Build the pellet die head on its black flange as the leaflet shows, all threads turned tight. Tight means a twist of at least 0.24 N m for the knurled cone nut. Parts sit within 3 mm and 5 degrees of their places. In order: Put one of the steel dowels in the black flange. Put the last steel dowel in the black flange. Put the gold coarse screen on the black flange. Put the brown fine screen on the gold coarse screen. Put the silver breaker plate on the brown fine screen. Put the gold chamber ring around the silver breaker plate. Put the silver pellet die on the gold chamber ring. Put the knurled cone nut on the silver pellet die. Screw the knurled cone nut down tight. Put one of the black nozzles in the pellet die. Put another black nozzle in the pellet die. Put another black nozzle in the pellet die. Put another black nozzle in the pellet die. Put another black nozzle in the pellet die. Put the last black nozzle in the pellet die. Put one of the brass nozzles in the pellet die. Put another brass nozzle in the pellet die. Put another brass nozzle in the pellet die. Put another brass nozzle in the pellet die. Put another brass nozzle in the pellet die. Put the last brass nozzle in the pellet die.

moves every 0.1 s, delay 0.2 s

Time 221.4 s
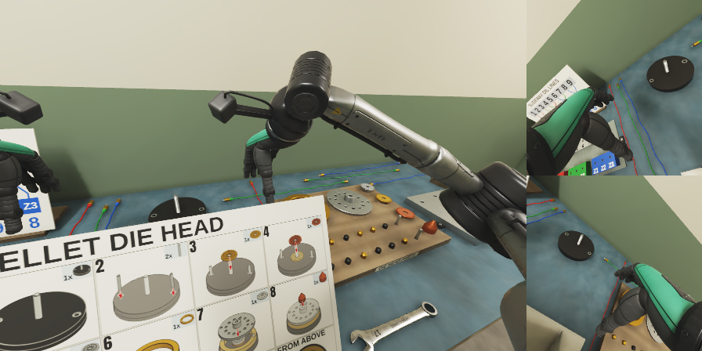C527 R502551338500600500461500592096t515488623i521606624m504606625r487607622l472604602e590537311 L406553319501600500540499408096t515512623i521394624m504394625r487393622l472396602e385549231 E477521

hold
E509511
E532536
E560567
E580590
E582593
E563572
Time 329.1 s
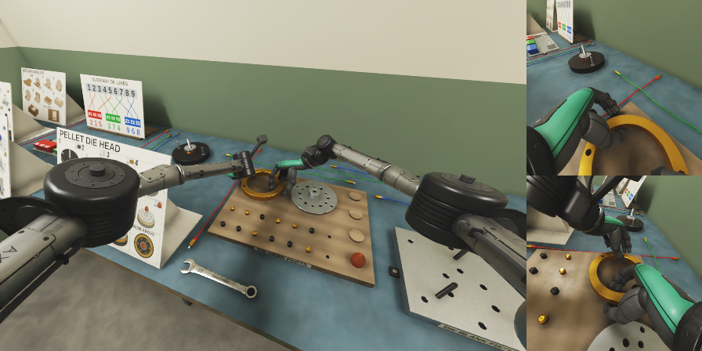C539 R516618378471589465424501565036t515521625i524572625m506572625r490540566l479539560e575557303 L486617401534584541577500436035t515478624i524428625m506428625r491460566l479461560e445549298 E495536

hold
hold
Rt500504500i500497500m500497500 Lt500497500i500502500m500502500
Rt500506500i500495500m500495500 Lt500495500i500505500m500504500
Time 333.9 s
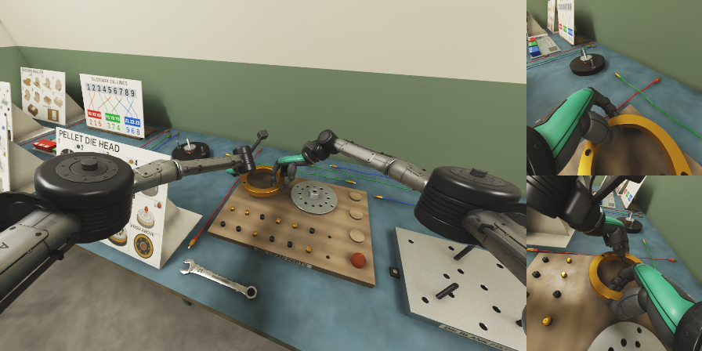C539 R516614377472589465424501565013t515535624i523563625m507563625r490542556l478541551e577554303 L487613401534585541577500437012t514468624i519441625m508440625r490457556l478458551e444546298 E495536

R500495498 L499495498i503524489
R500493498 L499493498
R500488498 L499489499
R500484498 L499485499t506459478i499522490
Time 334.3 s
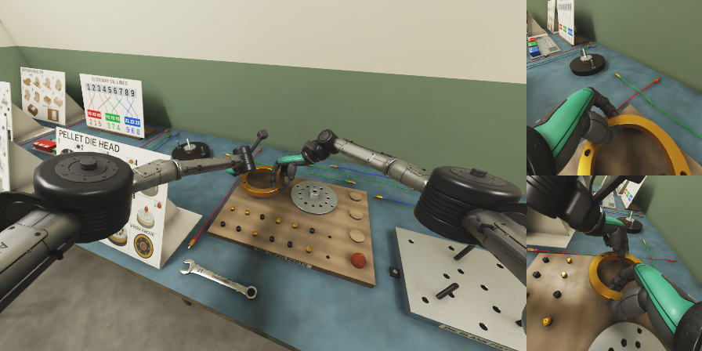C539 R516613377472589465424501565013t515535624i523564625m507563625r490542556l478541551e577554303 L487613401534585541577500437012t513468624i520440625m506440625r490457556l478458551e444546298 E495536

R500479498 L499479499
R499475498500501501500 L498474499501501500500
R497469498 L497468500501502500500t506459478i500523489
R495464498501502500500 L495464500500502500500e489481501
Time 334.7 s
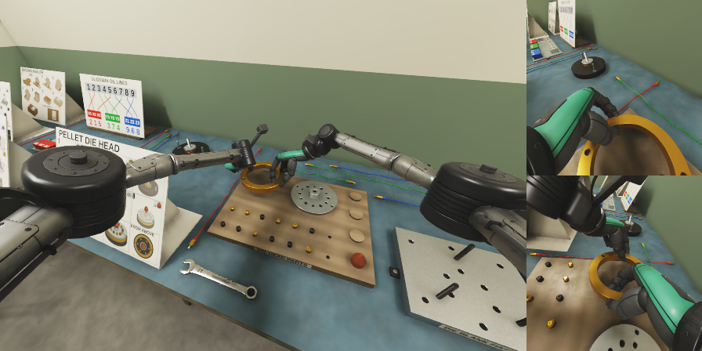C539 R515608377472589465424501565013t515535624i523564625m507563625r490542556l478541551e579552303 L487607401534585541577500437012t513468624i519440625m506440625r490457556l478458551e442544298 E495536

R492459497501503500500 L494458502500503500500e489478500
R491454497500504501500 L492455502500505501500i493518492e487477499
R488451497500505501500 L491452503501506501500t507458477i492514493e486477498
R487450498500506500500 L489450504500506500500e486479497
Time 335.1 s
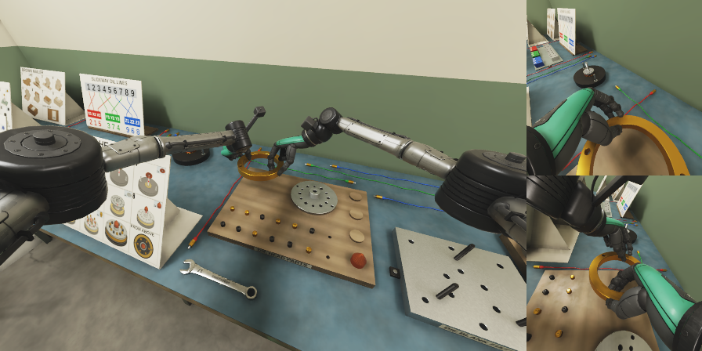C539 R513597377470589466426501568013t516535624i523564625m507563625r490542556l478541551e583547303 L485596402535585540576499435011t513468624i528444624m506441625r490457556l478458551e438537298 E495536

R484449497501507500500t505539478m498477487r500501499e502474501 L487448505500507500500t511459478i497515493m499519490e486480497
R483449497501507500500e500473500 L486448505500508500500e487480496
R483449496501507500500e499474499 L486448505500508500500
R482451496500507500500e494477501 L487448505500508500500
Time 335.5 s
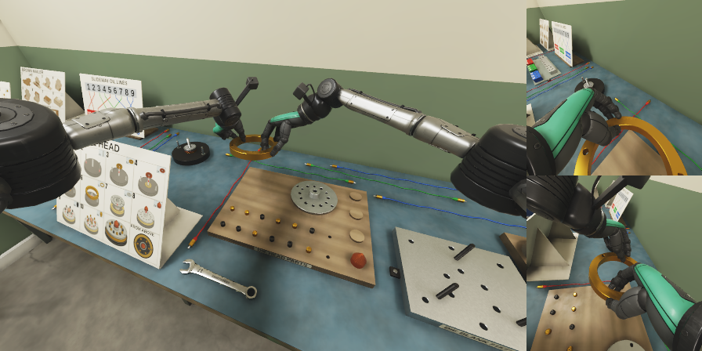C539 R507576377467589469433501574013t516536623i523565625m507563626r490543556l478541551e584538303 L481575404538585537569500427010t510468623i523445623m500441625r490457556l478458551e433529297 E495536

R483454497500507500500e492478501 L487452505500507500500
R484458497500507500500e492479500 L487457505500507500500t512458477
R486463497501506501500e494480500 L489461504500506500500
R487468496501505501500 L490466503500505500500
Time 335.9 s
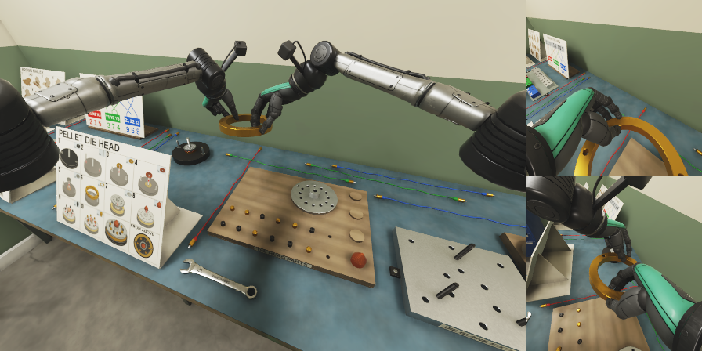C539 R500557377464589473441501581013t516536623i523565625m507563626r490543556l478541551e582528303 L477557406542585532561500420009t510468623i523446623m500441625r490457556l478458551e430522295 E495536

R490473496500504500500 L492472502500504500500
R492477497500504500500 L493476502501504500500
R494483497 L494481502
R496487497501502500500 L494486501500502500500
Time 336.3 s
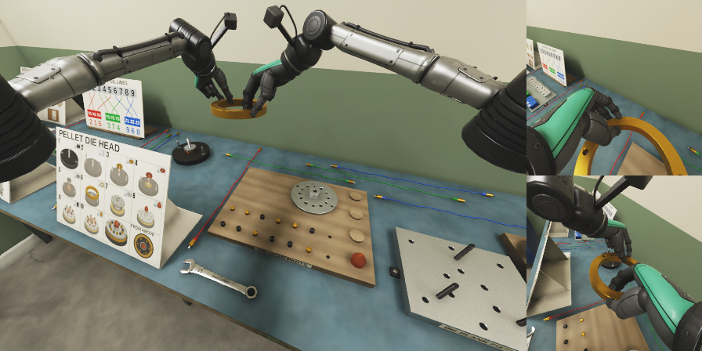C539 R495547376462589475447501585013t516536623i523565625m507564626r490543556l478541551e579521303 L474547407544585529555500417009t510468623i523446623m500441625r490457556l478458551e431519295 E495536

R498492497t505537479m498476486 L496491500
hold
hold
R503500497500499500500 L499499498500499500500t513457476i497515492m505518489
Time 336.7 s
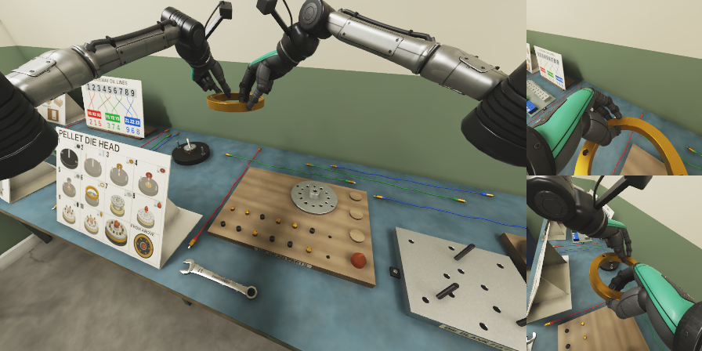C539 R492543376461589477450501586013t516536623i523565625m507564626r490543556l478541551e577519303 L473542408545585527552500415009t510468624i523446623m500441625r490457556l478458551e432518295 E495536

R505503497500498500500 L500502498500498500500
R507509497500497500500 L501507497500497500500
R509513498500497500500 L503512496501497500500i493515492m499517491
R511518498501496500500 L504517495501496500500
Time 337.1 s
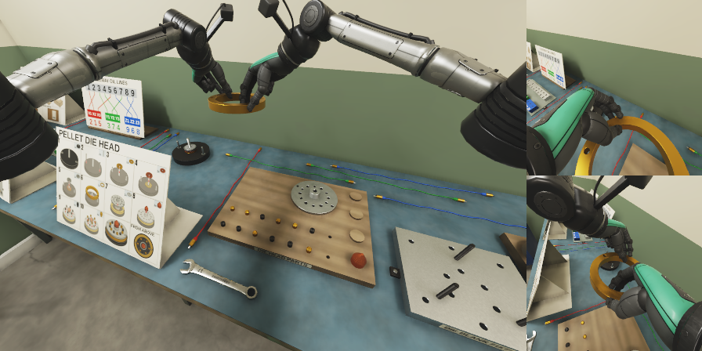C539 R493544376462589476449501586013t517536623i523565625m507563626r490543556l478541551e577519304 L474544408545585528553500415010t513469624i527447623m507441625r490457556l478458551e432518295 E495536

R513522498501495500500 L505521495500495500500
R515528498500494500500e510515499 L507526494500494499500t513457476i499515493m501519490e498506502
R517533498500493500500e509516499 L508531493500494500500e500507502
R519538499500493500500e510520498 L509537492500493500500e503511502
